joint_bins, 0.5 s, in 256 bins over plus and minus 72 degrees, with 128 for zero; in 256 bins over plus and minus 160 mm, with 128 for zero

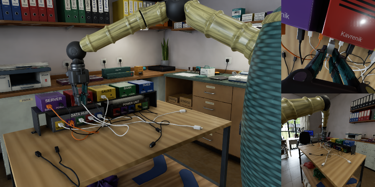R joints 121 14 40 73 -45 -67 55, 904 -90 144, 0 0 -100, -35 -94 0, 17. Torso joints 608. Base. Camera 132 565 398, 54 -81 -23, -84 -55 -2

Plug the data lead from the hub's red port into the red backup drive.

128 128 128 128 128 128 128 0 128 128 128 128
